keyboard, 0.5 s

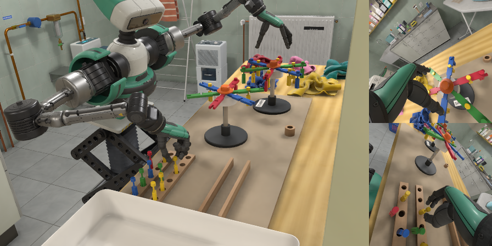R -67 556 911, 0 100 0, 82 0 58, 21, tips 15 29 124, 24 65 126, 6 65 125, -10 40 66, -22 39 60. L 324 374 1402, 0 100 -1, -97 0 25, 96, tips 15 12 123, 21 -106 124, 4 -106 125, -13 -107 122, -28 -104 102. Base. Camera 640, -3 44 90, 100 7 0

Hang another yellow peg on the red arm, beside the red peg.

R> x13 thumb 0 6 1 index 0 -8 0 middle 0 -8 0
